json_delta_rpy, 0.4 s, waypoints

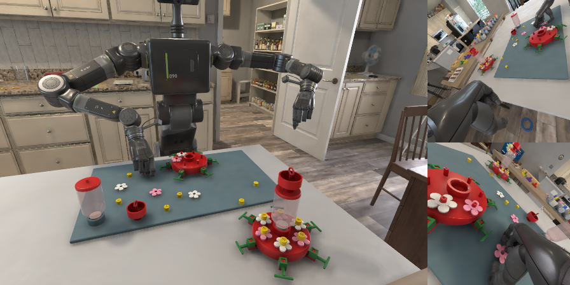R 372 -197 6, 0 0 -100, 96 27 0, 28, tips 16 17 107, 16 77 107, 6 44 74, -10 41 66, -22 40 59. L 412 413 165, 0 -1 -100, -70 71 -1, 16, tips 15 -25 125, 15 -69 125, 6 -43 74, -10 -41 65, -22 -39 60. Base. Camera 1160 -194 462, -87 29 -39, 31 95 2

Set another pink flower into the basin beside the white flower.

{"right": {"position": {"x": 0.2, "y": -0.7, "z": -2.8}, "rotation": {"roll": -0.1, "pitch": 0.0, "yaw": 0.0}, "grip": 0.25, "thumb": {"thumb_x": -0.3, "thumb_y": 4.9, "thumb_z": -0.2}, "index": {"index_x": 0.0, "index_y": -5.1, "index_z": 0.9}, "middle": {"middle_x": 0.0, "middle_y": 0.0, "middle_z": -0.7}, "ring": {"ring_x": 0.0, "ring_y": 0.0, "ring_z": -0.7}, "little": {"little_x": 0.6, "little_y": 0.1, "little_z": -0.5}}, "left": {"position": {"x": -0.3, "y": 0.1, "z": 0.0}, "thumb": {"thumb_x": 0.1, "thumb_y": 0.0, "thumb_z": 0.0}, "index": {"index_x": -0.6, "index_y": -0.5, "index_z": 0.0}, "middle": {"middle_x": -0.2, "middle_y": -0.3, "middle_z": -0.4}, "ring": {"ring_x": 0.0, "ring_y": 0.0, "ring_z": 0.2}, "little": {"little_x": 0.9, "little_y": 0.0, "little_z": -0.7}}, "base": {"forward": -0.1, "left": -0.1, "turn_left": 0.0}}
